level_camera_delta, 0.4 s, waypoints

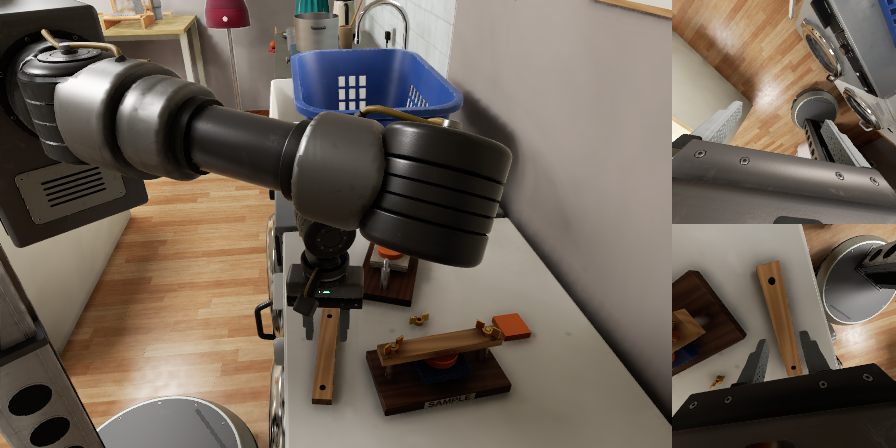R -19 544 506, 0 100 0, -100 0 6, 43. L -487 183 1270, 0 100 0, 67 0 -74, 110. Base. Camera 1450, 0 55 83, 100 1 0

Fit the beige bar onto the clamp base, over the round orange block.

R499541500500500500500 L500500500 B500500500
